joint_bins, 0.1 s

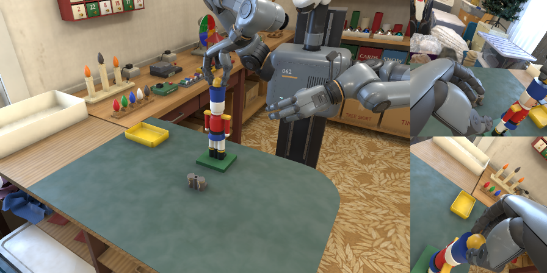R joints 149 60 -119 104 125 -114 150, 485 -206 296, 1 0 -100, -19 -98 -1, 24, tips 17 26 123, 25 66 125, 6 67 125, -14 43 56. L joints 79 80 -66 114 -58 28 -133, 494 -21 245, -20 -82 -53, -97 24 -1, 36, tips 17 -20 123, 26 -73 125, 6 -73 124, -13 -41 66. Torso joints 486. Camera 1259 128 604, -77 -38 -51, -43 90 -1

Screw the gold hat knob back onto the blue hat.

129 134 130 136 120 132 117 68 128 128 128 128 128 128 128 129 128 128 128 128 128 128 128 128 128 128 128 96 128 128 128 128 128 128 128 128 128 128 128 128 128
